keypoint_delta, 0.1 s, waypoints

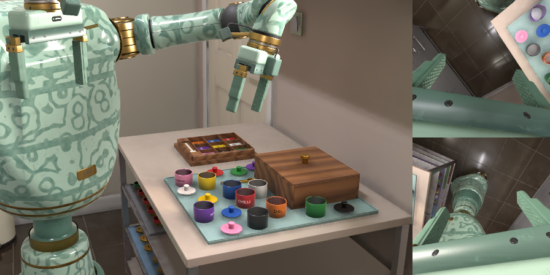R -254 191 854, 0 100 0, -57 0 -82, 110. L 80 293 1080, -27 96 -11, 49 23 84, 110. Base. Camera 670, 0 32 95, 100 1 0

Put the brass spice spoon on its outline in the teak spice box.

R499500501501500499501500499 L565613614453496497514489473 B500500500
